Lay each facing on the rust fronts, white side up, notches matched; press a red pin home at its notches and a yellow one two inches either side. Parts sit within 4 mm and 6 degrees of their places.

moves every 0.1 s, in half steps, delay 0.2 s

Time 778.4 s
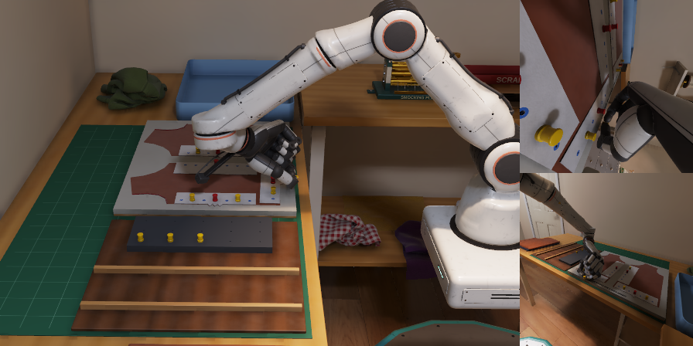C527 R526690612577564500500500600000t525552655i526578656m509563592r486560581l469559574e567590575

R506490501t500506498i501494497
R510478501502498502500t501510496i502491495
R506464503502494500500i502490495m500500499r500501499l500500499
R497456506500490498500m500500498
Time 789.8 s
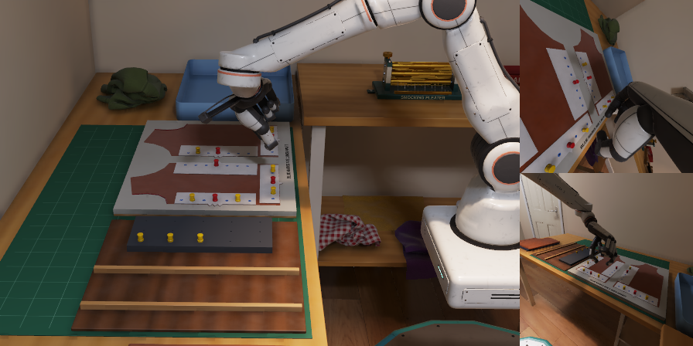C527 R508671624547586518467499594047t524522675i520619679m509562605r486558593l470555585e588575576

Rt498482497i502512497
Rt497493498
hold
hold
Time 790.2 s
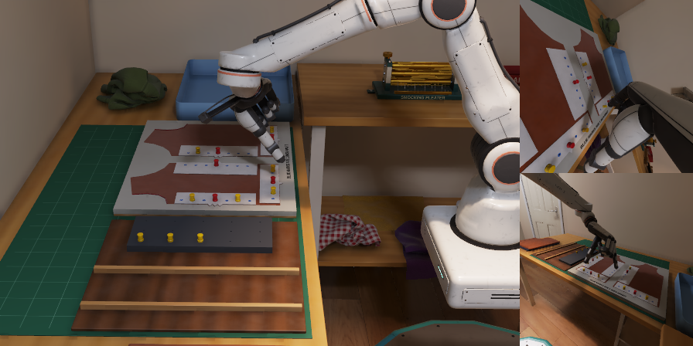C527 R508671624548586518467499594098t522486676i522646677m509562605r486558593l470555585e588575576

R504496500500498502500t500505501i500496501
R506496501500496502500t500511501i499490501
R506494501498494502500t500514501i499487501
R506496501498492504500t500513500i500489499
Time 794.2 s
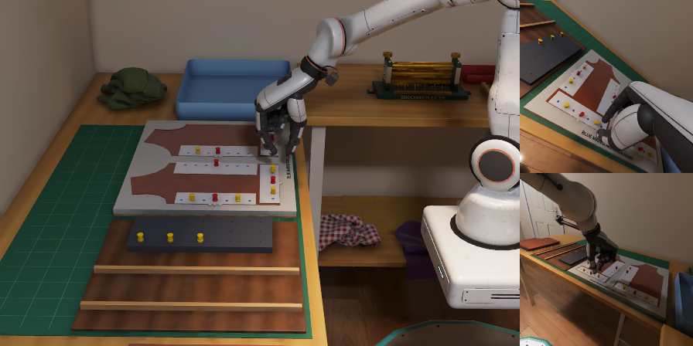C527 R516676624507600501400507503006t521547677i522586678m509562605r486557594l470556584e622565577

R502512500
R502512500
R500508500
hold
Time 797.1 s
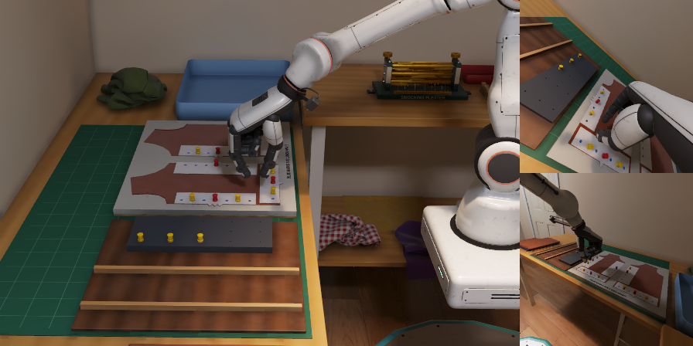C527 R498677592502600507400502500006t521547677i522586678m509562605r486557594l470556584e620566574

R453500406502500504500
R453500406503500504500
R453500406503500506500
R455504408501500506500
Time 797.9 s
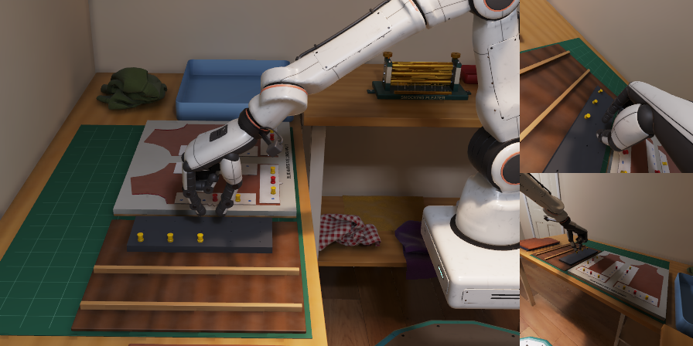C527 R477679552497599513400497500006t521547677i522586678m509562605r486557594l470556584e602569568

R494526485
R500516500
hold
R502496502
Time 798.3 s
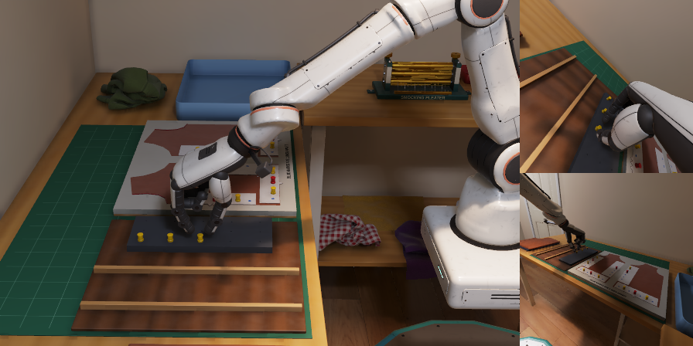C527 R474684547497599513400497500006t521547677i522586678m509562605r486557594l470556584e597571565

hold
R502500502
R502504502
R502510502
R502512500
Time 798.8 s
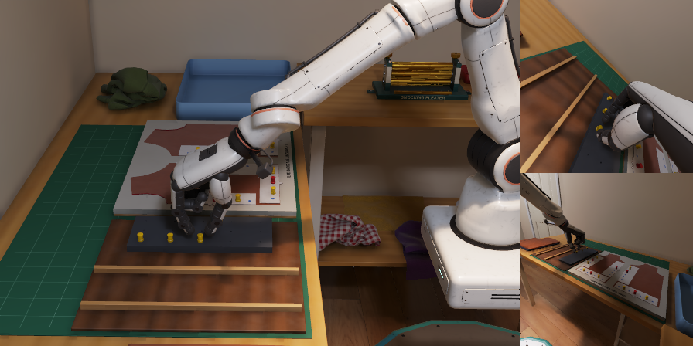C527 R474684547496599513400496500006t521547677i522586678m509562605r486557594l470556584e597571565

R502512500
R502508500
hold
hold
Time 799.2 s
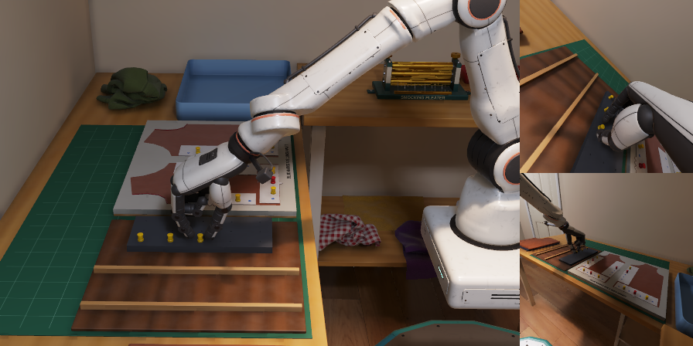C527 R474686547496599513400496500006t521547677i522586678m509562605r486557594l470556584e596571565

R503498504498498498500
hold
R502498504500500500500
hold
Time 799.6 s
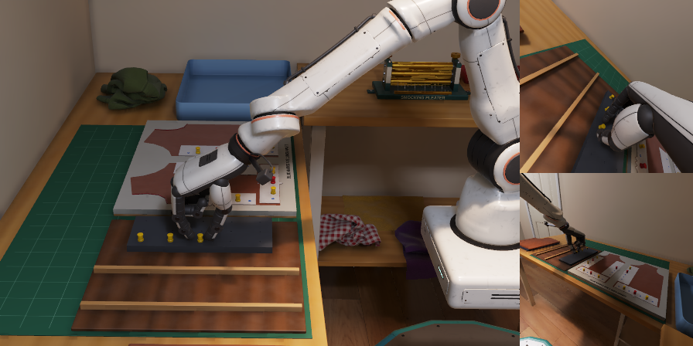C527 R474687547497599512400497499006t521547677i522586678m509562605r486557594l470556584e596571565

hold
R500498500
R500498498
hold
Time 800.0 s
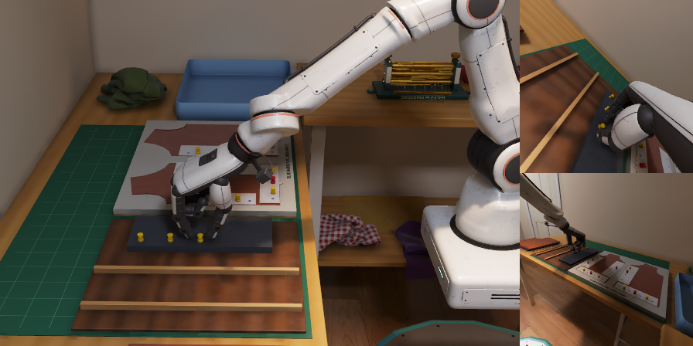C527 R474687547497599512400497499006t521547677i522586678m509562605r486557594l470556584e596571565

hold
R502498502500500502500
hold
hold
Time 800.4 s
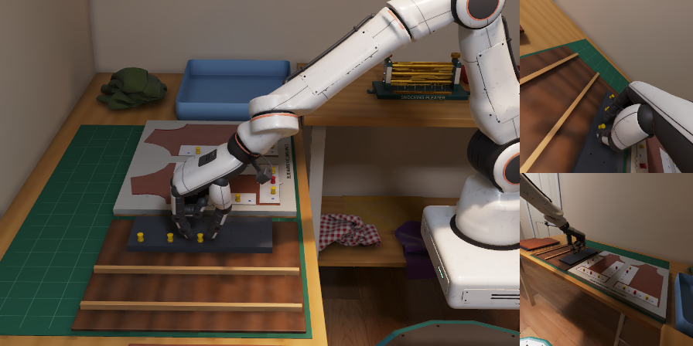C527 R474687547497599512400497499006t521547677i522586678m509562605r486557594l470556584e596571565

Rt500503500i500497500
Rt500505500i500494500
Rt500506500
Rt500505500i501494500
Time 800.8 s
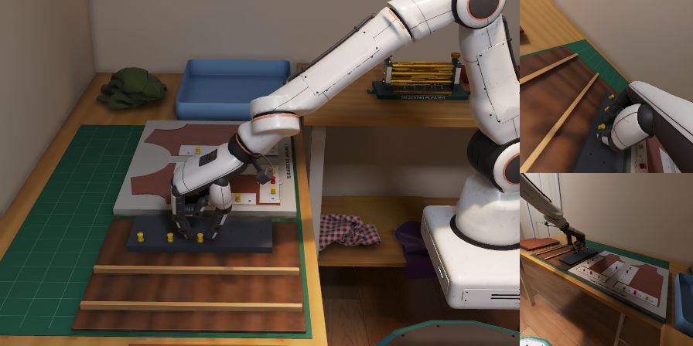C527 R474686547496599512400496499004t521548677i523585678m509562605r486557594l470556584e596571565

Rt500503499i501496499
Rt501510496i502489496m500500497r500500497l500500498
Rt502518494i503482493m500499495r500500496l501500496
Rt502520493i503481493r500500496l501501496
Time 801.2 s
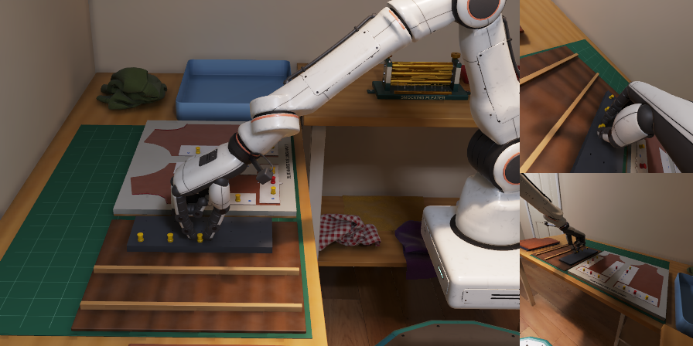C527 R474686547496599512400496500000t521551677i523581679m509562605r486557594l470556584e596571565

R502494500t502520493i503481493m500500495r500500496l501501496
R502482500m500500496r499500496l501501496
R502466504m500500496r499500496
R504452519m500500496r500501496l500501497
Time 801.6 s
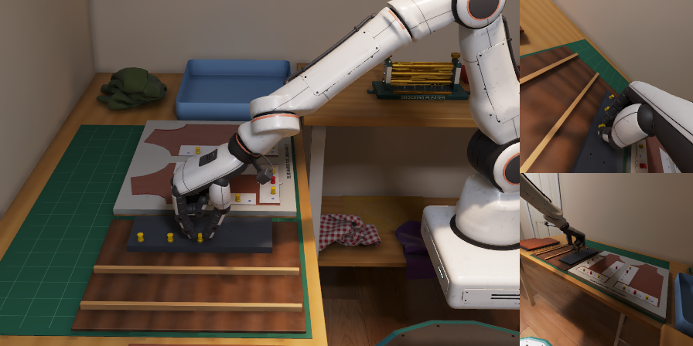C527 R474686547496599512400496500000t522553676i523580678m509562599r486557588l470557579e597571565

R507446539m500500496r500501496l500501497
R510452568m500500496r500501496l500501497
R515468591m500500496r500501497l500501497
R518482603
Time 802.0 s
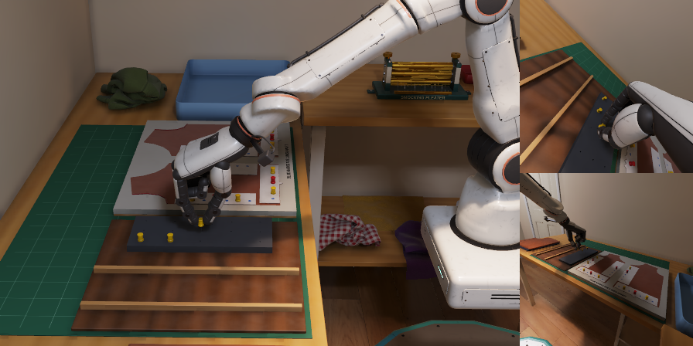C527 R475676553496599512400496499000t522553676i523580678m509562594r486558583l470558575e603569569

R517490605m500501497r499502498l500501498
R515494607
R517496609
R517498605m500501499r500502499
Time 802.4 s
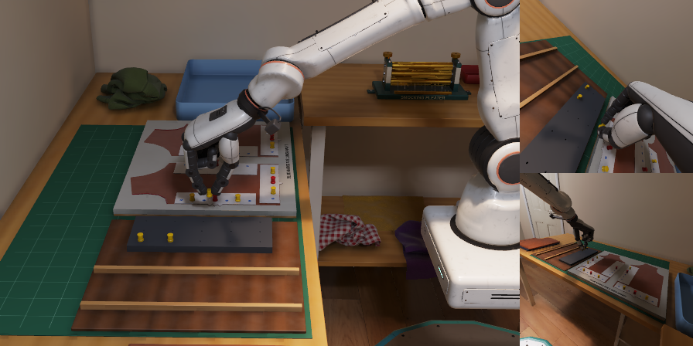C527 R478673575496599512400496499000t522553676i523580678m509563590r486559580l469559572e609567573

R517498607
R515500605
R517500607
R517500607
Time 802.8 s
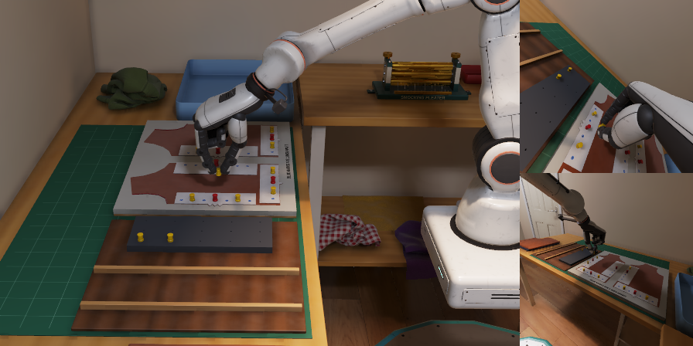C527 R482672598496599511400496500000t522553676i523580678m509564589r486561579l469559572e610567577

R517498605
R517500609
R515502605
R516508601
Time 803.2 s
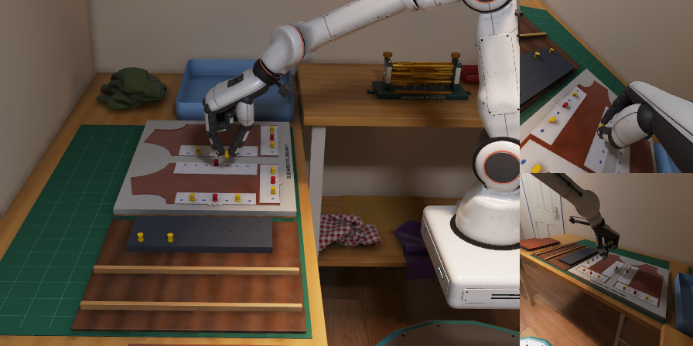C527 R485673621496599511400496500000t522553676i523580678m509564589r486561579l469559572e607568583

R516512601
R514522584
R512530568
R508534537
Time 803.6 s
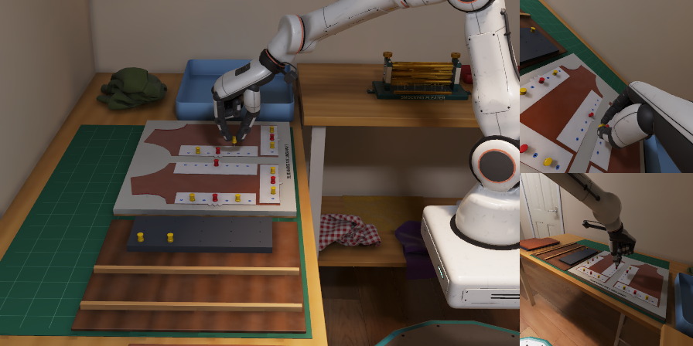C527 R488675643496599511400496499000t522553676i523580678m509564589r486561579l469559572e602571590

R503530510
R502518498
hold
hold
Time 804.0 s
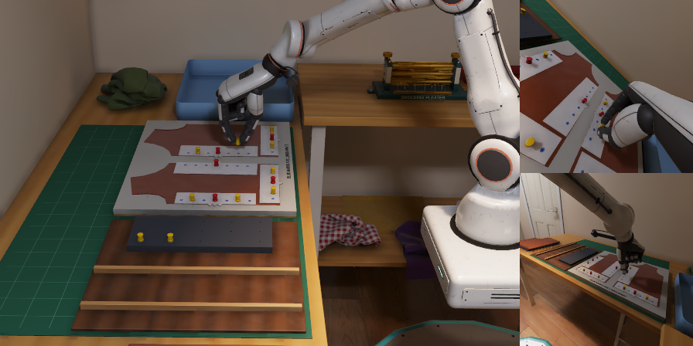C527 R490682650496599511400497499000t522553676i523580678m509564589r486561579l469559572e600573594

hold
hold
R500498498
R500500498
